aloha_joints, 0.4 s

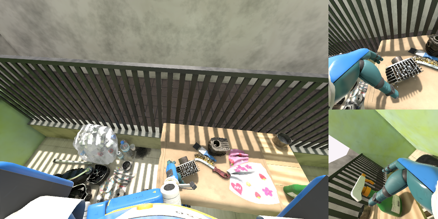R joints -23 41 -23 46 97 63 92, 185 -712 166, 92 -39 7, -38 -91 -15, 94, tips 15 -9 124, 21 98 126, 4 102 126. L joints 1 17 -73 105 -32 -76 116, 300 -60 151, 13 -41 -90, -88 -46 9, 96, tips 16 12 123, 21 -106 124, 4 -107 125. Torso joints 740. Base. Camera 127 3 886, 64 5 -77, 7 -100 0
[0.020, 0.298, -1.277, 1.835, -0.553, -1.333, 2.025, 1.00, 0.016, 0.012, 0.123, 0.021, -0.106, 0.124, 0.004, -0.107, 0.125, -0.406, 0.720, -0.402, 0.805, 1.688, 1.102, 1.601, 0.98, 0.015, -0.009, 0.124, 0.021, 0.098, 0.126, 0.004, 0.102, 0.126, 0.740, 0.000, 0.000, 0.000]

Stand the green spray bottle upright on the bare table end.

[0.019, 0.298, -1.277, 1.836, -0.554, -1.333, 2.026, 1.00, 0.015, 0.013, 0.122, 0.021, -0.106, 0.124, 0.004, -0.107, 0.125, -0.414, 0.719, -0.402, 0.810, 1.684, 1.108, 1.607, 0.98, 0.014, -0.008, 0.124, 0.021, 0.102, 0.125, 0.005, 0.103, 0.125, 0.740, 0.000, 0.000, 0.000]
